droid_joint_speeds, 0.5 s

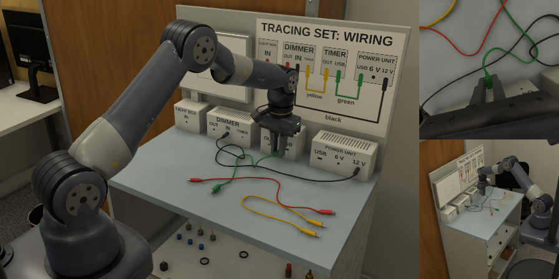R joints 16 60 51 0 68 -8, 641 -167 63, 0 0 -100, 13 99 0, 16. Torso joints 534. Base. Camera -305 -578 663, 72 50 -48, 55 -83 -3

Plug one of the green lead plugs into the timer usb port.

[0.01, 0.03, -0.06, 0.02, 0.02, -0.21, 0.93, 0.000, 0.000, 0.000, 0.000]
